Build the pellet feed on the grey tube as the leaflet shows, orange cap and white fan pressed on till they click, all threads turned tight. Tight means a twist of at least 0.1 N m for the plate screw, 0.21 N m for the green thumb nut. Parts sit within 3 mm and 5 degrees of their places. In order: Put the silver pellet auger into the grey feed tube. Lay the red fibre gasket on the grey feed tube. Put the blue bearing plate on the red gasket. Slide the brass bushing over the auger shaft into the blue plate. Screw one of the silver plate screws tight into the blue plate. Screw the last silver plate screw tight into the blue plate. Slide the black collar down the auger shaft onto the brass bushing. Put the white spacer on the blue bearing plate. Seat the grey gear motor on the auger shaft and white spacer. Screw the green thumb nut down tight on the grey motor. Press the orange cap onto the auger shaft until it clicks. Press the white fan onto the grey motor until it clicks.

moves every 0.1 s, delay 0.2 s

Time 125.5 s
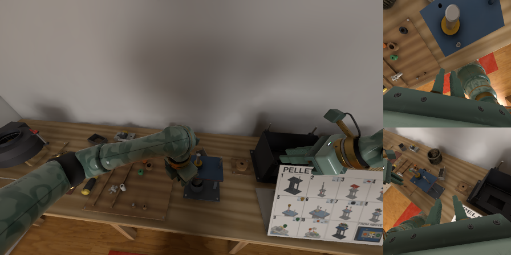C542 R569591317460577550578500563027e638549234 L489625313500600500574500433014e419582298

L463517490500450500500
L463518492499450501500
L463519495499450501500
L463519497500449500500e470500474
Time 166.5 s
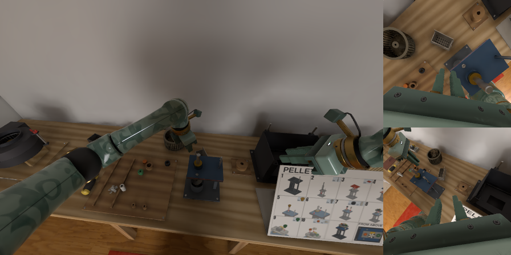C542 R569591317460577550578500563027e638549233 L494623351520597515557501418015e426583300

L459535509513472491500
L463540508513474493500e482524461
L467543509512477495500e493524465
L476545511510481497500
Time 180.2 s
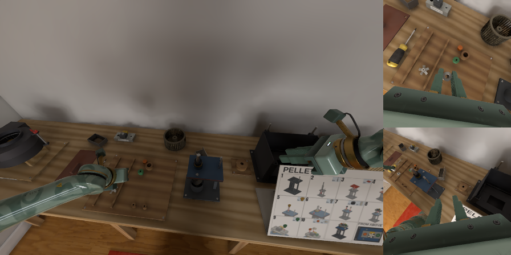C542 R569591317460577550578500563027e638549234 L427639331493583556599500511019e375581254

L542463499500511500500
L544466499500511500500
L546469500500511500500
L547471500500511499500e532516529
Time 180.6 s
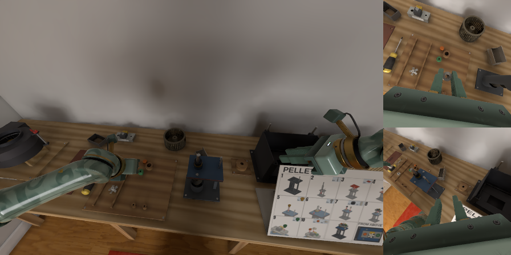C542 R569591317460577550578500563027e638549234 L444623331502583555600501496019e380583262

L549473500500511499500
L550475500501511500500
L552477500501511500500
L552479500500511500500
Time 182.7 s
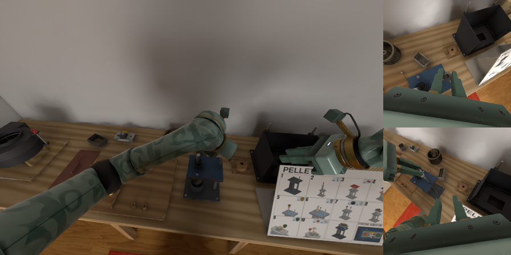C542 R569591317460577550578500563027e638549234 L528603333537583542574501433019e443588298

L500512500
L500515500
L500523500
L500529500
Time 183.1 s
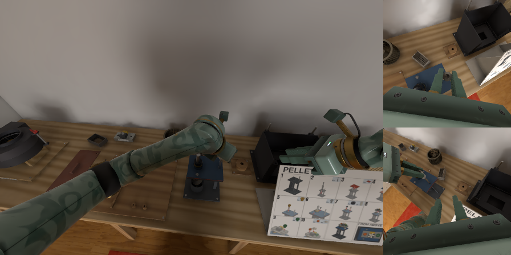C542 R569591317460577550578500563027e638549234 L528607333537583541574500433019e443590297

L499530500
L499526499e496512489
L499519499
L500512500
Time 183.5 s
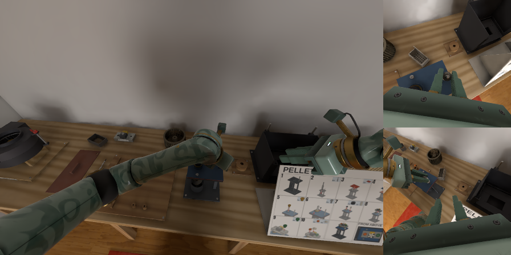C542 R569591317460577550578500563027e638549234 L528619334537583542574501433019e441594294

L500506500
hold
hold
L500501499499500500537
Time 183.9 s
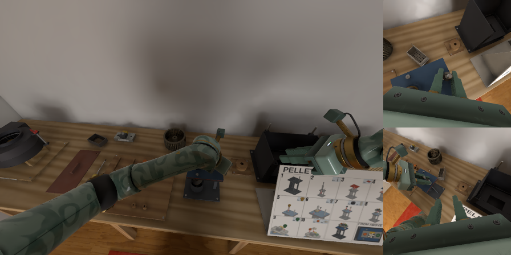C542 R569591317460577550578500563027e638549234 L528623334537583542574501433019e440596291

hold
hold
hold
hold
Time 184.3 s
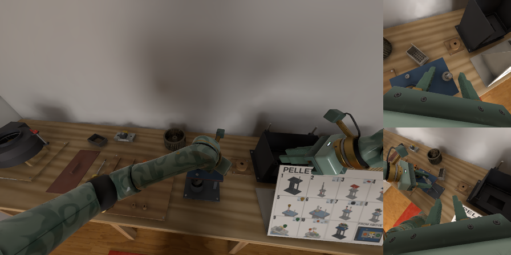C542 R569591317460577550578500563027e638549234 L528624333537583541574500433056e440596291

hold
L498493498
L495484496500499500500
L490472493501497500500
L485462490501495500500
L476459488501492500500
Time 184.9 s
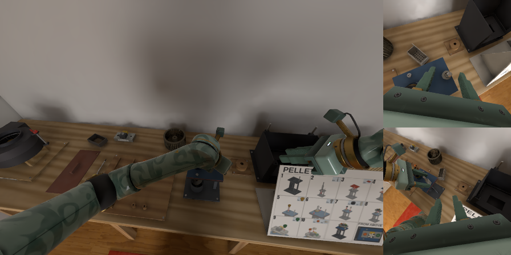C542 R569591317460577550578500563027e638549234 L527621333537583541574500433056e440596292

L466462489501489499500
L455472493501485499500e479499499
L447485497501483499500e471503494
L443498500501482500500e463504489
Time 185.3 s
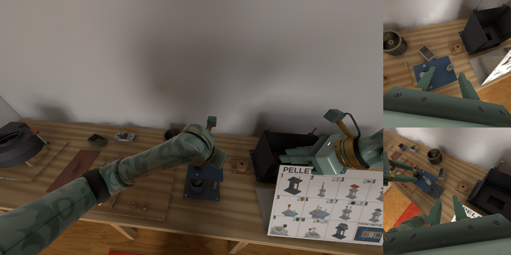C542 R569591317460577550578500563027e637549234 L517604328533582547581500442056e435593294

L442507503501482500500e459504484
L443512505501484500500e457504480
L444515505501485500500e456502477
L444517506502485500500e455499474
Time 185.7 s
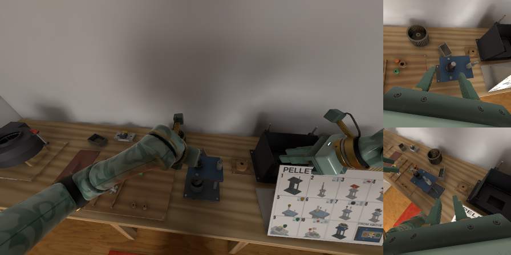C542 R569591317460577550578500563027e638549234 L494602327522580555593499464056e420595289

L445518507502486500500e456495472
L446519507501487501500
L447520507501487501500
L447520506501488500500
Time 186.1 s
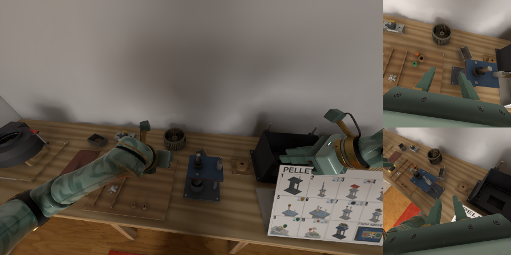C542 R569591317460577550578500563027e638549234 L470608330510579561599499485056e401594278

L447519507501489500500
L447519507501489500500
L447519507501489500500
L447519507501490500500
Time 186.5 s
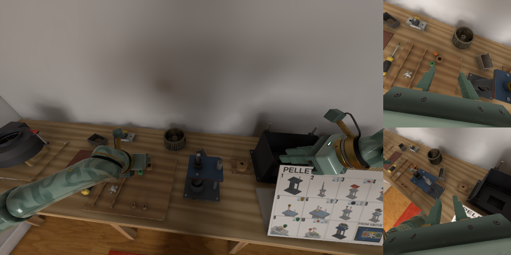C542 R569591317460577550578500563027e638549234 L447617333499578563600500502056e384587266

L447519506501490501500
L446518506501491501500
L447518506501491500500
L447517506501491500500
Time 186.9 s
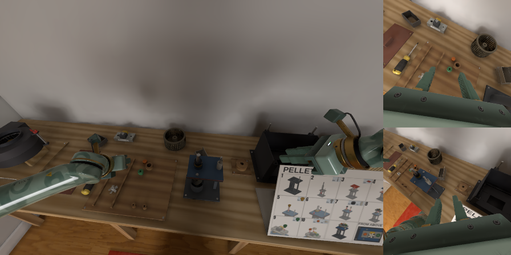C542 R569591317460577550578500563027e638549234 L424625336489577563598500518056e373576257

L446516506501491501500
L446515506501492501500
L446515506501492500500
L446515505501493500500
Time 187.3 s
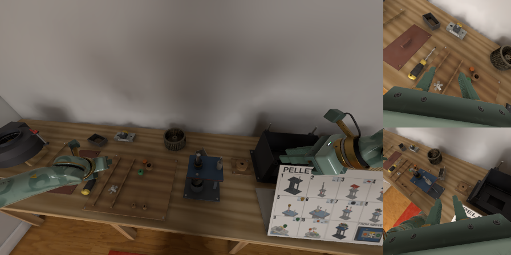C542 R569591317460577550578500563027e638549234 L401633338481576562595500530056e368566252

L446514505501493501500
L445513504501494501500
L446511504501494501500
L449509504500495500500
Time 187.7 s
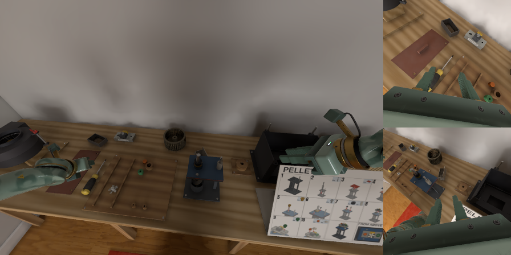C542 R569591317460577550578500563027e638549234 L378639341474575561592499540056e366561251

L454507503500496500500
L466505502501497501500
L478503501
L490501500500499500500
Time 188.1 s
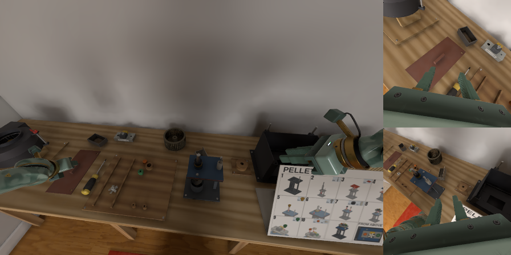C542 R569591317460577550578500563027e638549234 L356643342470575559589499546056e366561251

hold
hold
hold
B499504495
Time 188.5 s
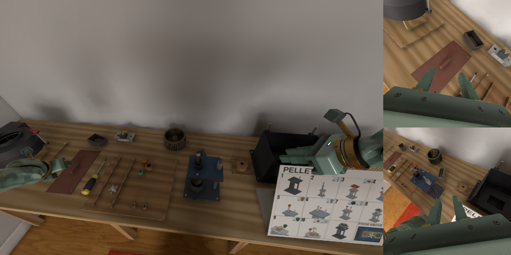C542 R569591317460577550578500563027e638549234 L350644342468574559588499548056e366561251

B497510486
B495517475
B494523466
B492530458
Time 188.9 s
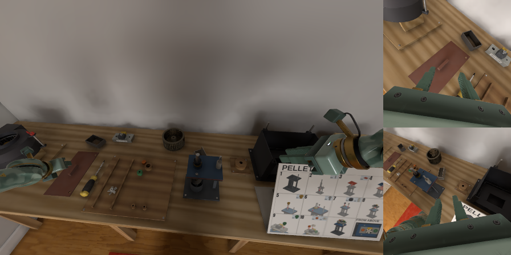C542 R569591317460577550578500563027e638549235 L350644342468574559588500548056e366561250

B491535450
B490539445
B490542440
B489544437
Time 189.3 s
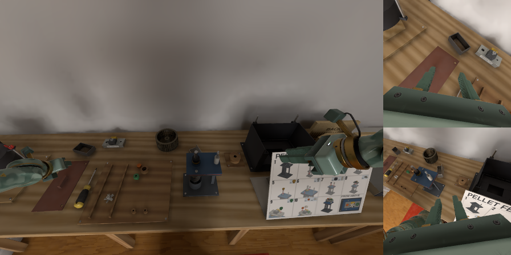C542 R569591317460577550578500563027e639549237 L350644342468574559588500548056e367561249

B489544437
B489544437
B490542440
B490540444
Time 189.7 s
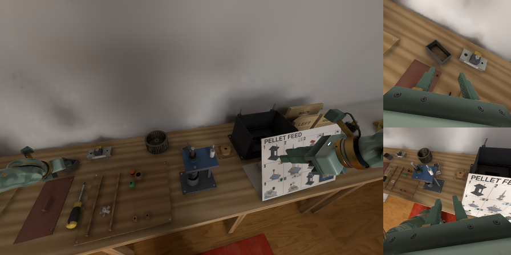C542 R569591317460577550578500563027e640549237 L350644342468574559588499548056e368562249

B491535451
B492530458
B494524465
B496517475
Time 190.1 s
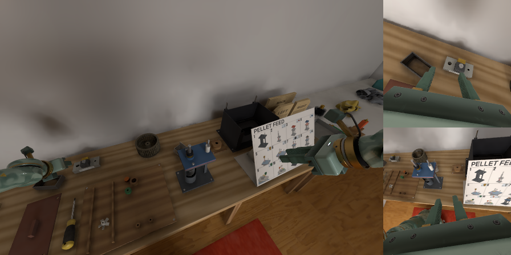C542 R569591317460577550578500563027e640549236 L350645342468574559588499548056e368562249

B497510485
hold
hold
hold
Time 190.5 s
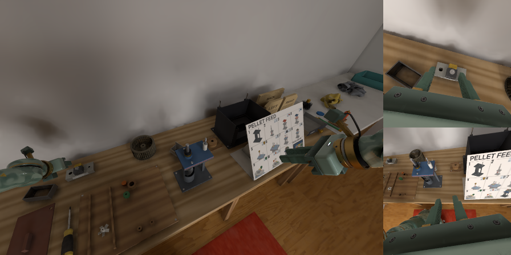C542 R569591317460577550578500563027e638549234 L350645342468574559588499548056e367561251

hold
hold
hold
hold
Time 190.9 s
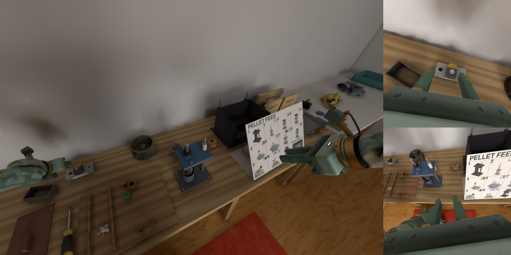C542 R569591317460577550578500563027e638549234 L350644342468574559588499548056e366561251

L502502502
L504506505500501500500
L508516509
L510524512500502500500
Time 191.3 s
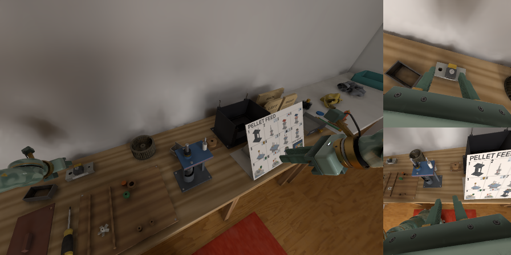C542 R569591317460577550578500563027e638549234 L351645343468574559588499548056e366562251

L508523510
L504516507
L501507503
L500502501
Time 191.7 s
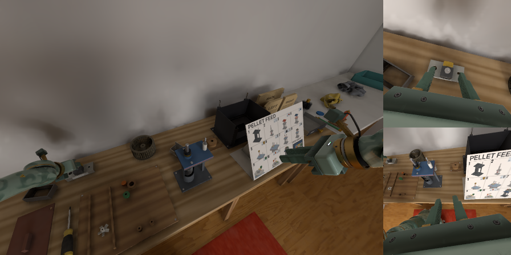C542 R569591317460577550578500563027e638549234 L354654347470575559589500546056e371571254

hold
hold
hold
L499505503500501501500
L498512506
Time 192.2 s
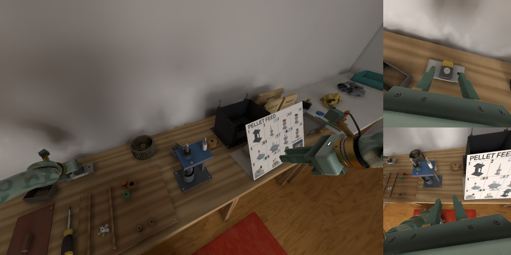C542 R569591317460577550578500563027e638549234 L354655348470574559589500546056e372574255

L497520509
L496523511
L496520510
L497514506
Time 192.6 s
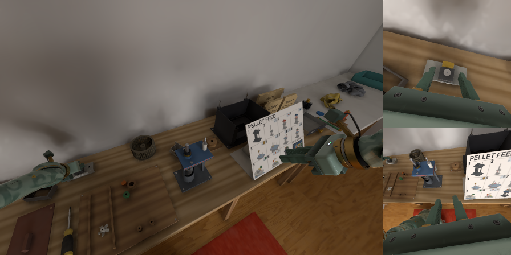C542 R569591317460577550578500563027e638549234 L353662351470574560589500545056e375578258

L498506503
L500501501
hold
hold
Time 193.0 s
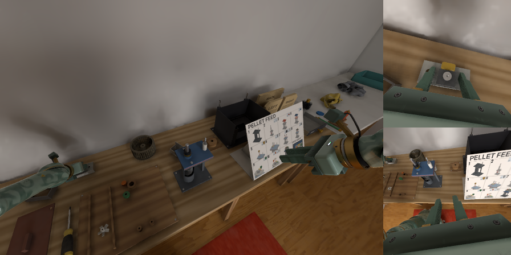C542 R569591317460577550578500563027e638549234 L351667353469574560589500545056e380583263

L500500499500501500472
hold
L499499500500500500500
hold
hold
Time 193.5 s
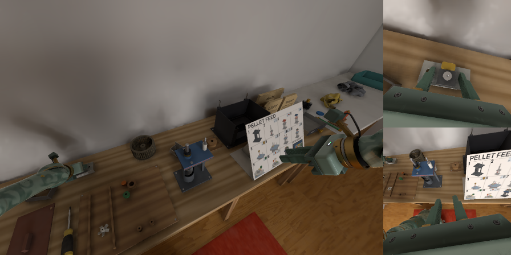C542 R569591317460577550578500563027e638549234 L351667353470574560590500545056e380583263

hold
hold
hold
hold
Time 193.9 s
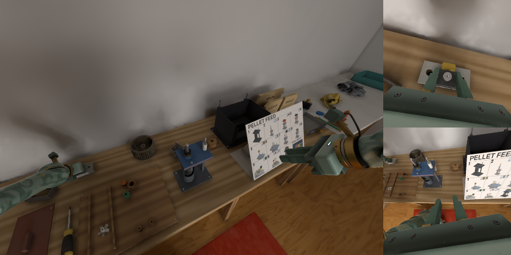C542 R569591317460577550578500563027e638549234 L351667353470574560589500545038e380583263

hold
L501494499
L501485499
L500468501
L501455501
L507445500
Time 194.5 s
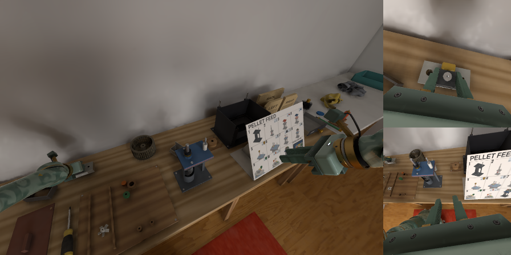C542 R569591317460577550578500563027e638549233 L352664352470575559589500545038e379581262

L515444499
L524447500
L531452500
L539458499
